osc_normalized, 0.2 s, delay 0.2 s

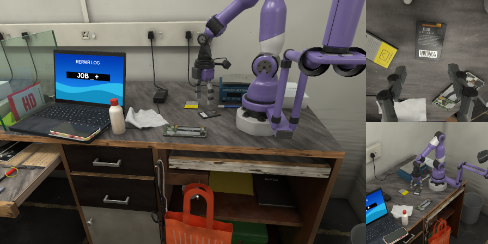R 187 -59 66, 0 0 -100, -61 80 0, 62. Camera 152 734 394, 12 -87 -47, -99 -13 -2

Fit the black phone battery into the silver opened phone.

[-0.004, 0.006, -0.065, 0.000, 0.003, -0.030, -0.51]
